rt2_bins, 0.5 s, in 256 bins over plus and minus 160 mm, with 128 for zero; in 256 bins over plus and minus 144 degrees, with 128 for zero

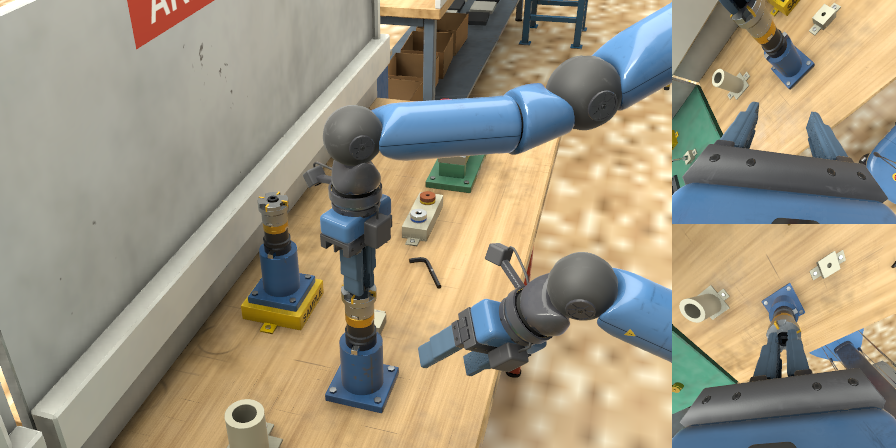R 675 46 202, 0 0 -100, -54 -84 0, 13. L 546 140 151, 63 -24 -74, -76 -41 -51, 68. Camera 563 915 849, 13 -83 -53, -99 -13 -5

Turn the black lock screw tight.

0 128 128 128 128 128 73 255 128 128 128 128 128 128 71
